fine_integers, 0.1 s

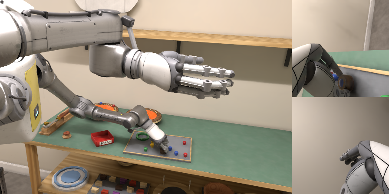R 552 -478 636, 100 -1 0, -1 -99 -13, 104, tips 9 -10 133, 25 112 135, 7 113 135, -11 113 131. L 696 141 39, 47 16 -87, -39 92 -3, 17, tips 15 -27 134, 16 -75 135, 7 -47 71, -11 -45 63. Base. Camera 285 -930 749, 26 90 -34, 96 -26 4
55202,-47845,63595,-21625,1547,-21596,10370,876,-994,13308,2490,11225,13492,653,11268,13534,-1139,11308,13135,69574,14128,3918,-5287,25755,937,1746,1473,-2731,13417,1622,-7463,13522,693,-4730,7118,-1090,-4470,6284,0,0,0

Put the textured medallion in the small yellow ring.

55199,-47847,63599,-21617,1534,-21611,10370,877,-993,13308,2491,11221,13493,655,11266,13535,-1140,11305,13136,69568,14876,6726,-5421,25715,873,306,1470,-3789,13181,1744,-6409,13303,693,-4730,6818,-1089,-4548,6081,0,1,2
